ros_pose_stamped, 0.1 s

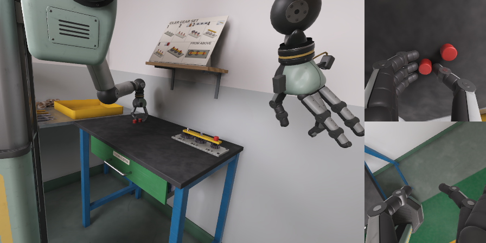R 477 -425 1066, 42 -3 -91, -9 -100 -1, 50, tips 0 -35 145, 23 102 129, 0 33 147, -23 103 129. L 437 567 811, 6 -1 -100, -96 27 -6, 25, tips 0 22 145, 23 -20 146, 0 -21 146, -23 -21 146. Base. Camera 36 -644 1153, 51 82 -25, 86 -49 11
right_pose: {position: {x: 0.4775, y: -0.4250, z: 1.0662}, orientation: {x: 0.975, y: -0.046, z: 0.217, w: 0.007}}
right_gripper: {position: 0.0495}
right_thumb: {thumb_x: 0.0000, thumb_y: -0.0346, thumb_z: 0.1448}
right_index: {index_x: 0.0230, index_y: 0.1024, index_z: 0.1293}
right_middle: {middle_x: 0.0000, middle_y: 0.0326, middle_z: 0.1468}
right_ring: {ring_x: -0.0230, ring_y: 0.1028, ring_z: 0.1288}
left_pose: {position: {x: 0.4366, y: 0.5666, z: 0.8105}, orientation: {x: -0.603, y: 0.797, z: -0.024, w: 0.021}}
left_gripper: {position: 0.0248}
left_thumb: {thumb_x: 0.0000, thumb_y: 0.0215, thumb_z: 0.1448}
left_index: {index_x: 0.0230, index_y: -0.0201, index_z: 0.1464}
left_middle: {middle_x: 0.0000, middle_y: -0.0209, middle_z: 0.1464}
left_ring: {ring_x: -0.0230, ring_y: -0.0206, ring_z: 0.1463}
base: {forward: 0.0000, left: 0.0000, turn_left: 0.000}

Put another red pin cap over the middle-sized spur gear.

right_pose: {position: {x: 0.4774, y: -0.4251, z: 1.0662}, orientation: {x: 0.975, y: -0.046, z: 0.218, w: 0.007}}
right_gripper: {position: 0.0498}
right_thumb: {thumb_x: 0.0000, thumb_y: -0.0343, thumb_z: 0.1448}
right_index: {index_x: 0.0230, index_y: 0.1031, index_z: 0.1294}
right_middle: {middle_x: 0.0000, middle_y: 0.0325, middle_z: 0.1467}
right_ring: {ring_x: -0.0230, ring_y: 0.1027, ring_z: 0.1287}
left_gripper: {position: 0.0171}
left_thumb: {thumb_x: 0.0000, thumb_y: 0.0166, thumb_z: 0.1448}
left_index: {index_x: 0.0230, index_y: -0.0151, index_z: 0.1464}
left_middle: {middle_x: 0.0000, middle_y: -0.0170, middle_z: 0.1464}
left_ring: {ring_x: -0.0230, ring_y: -0.0166, ring_z: 0.1463}
base: {forward: 0.0000, left: -0.0002, turn_left: 0.000}
